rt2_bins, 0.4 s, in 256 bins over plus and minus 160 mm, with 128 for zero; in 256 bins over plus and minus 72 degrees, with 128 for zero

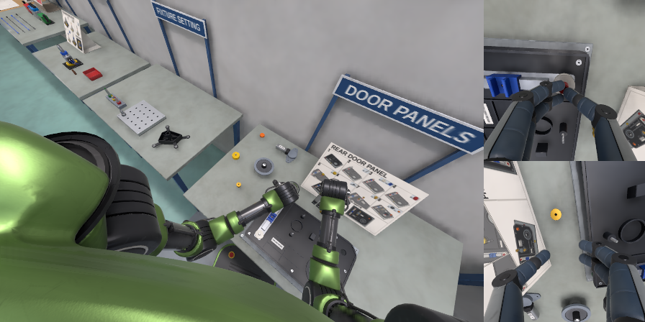R 498 -218 134, 0 0 -100, -91 42 0, 43, tips 0 -31 145, 12 30 147, -12 30 146. L 441 -63 95, 1 0 -100, 93 -36 1, 0, tips 0 7 145, 12 -8 146, -12 -7 146. Base. Camera 91 27 931, 49 19 -85, 37 -93 0

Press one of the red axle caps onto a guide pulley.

0 128 128 128 128 128 128 166 128 128 128 128 128 128 128 128 128 129 128 138 128 128 128 255 128 132 128 128 125 128 128 124 128 128 128 128
